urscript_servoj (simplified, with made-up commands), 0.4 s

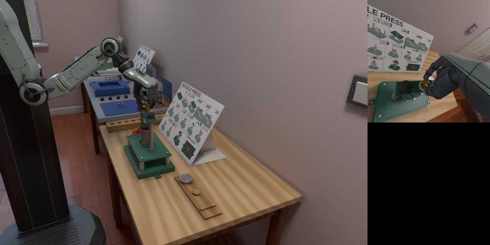R joints -67 9 117 -10 -90 14, 303 473 1023, 0 0 -100, 65 76 0, 8, tips 9 36 149, 31 72 150, 8 53 84, -14 50 74. Torso joints 765. Base. Camera 1246 85 1397, -78 47 -40, 51 86 3
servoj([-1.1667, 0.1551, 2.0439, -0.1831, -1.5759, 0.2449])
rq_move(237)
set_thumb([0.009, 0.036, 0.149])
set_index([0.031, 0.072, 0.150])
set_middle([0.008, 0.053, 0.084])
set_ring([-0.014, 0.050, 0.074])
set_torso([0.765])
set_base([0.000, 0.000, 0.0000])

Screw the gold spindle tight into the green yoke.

servoj([-1.1683, 0.1556, 2.0454, -0.1849, -1.5786, 0.2459])
rq_move(255)
set_thumb([0.024, 0.045, 0.146])
set_index([0.023, 0.064, 0.147])
set_middle([0.008, 0.053, 0.085])
set_ring([-0.014, 0.049, 0.074])
set_base([0.000, 0.000, -0.0001])
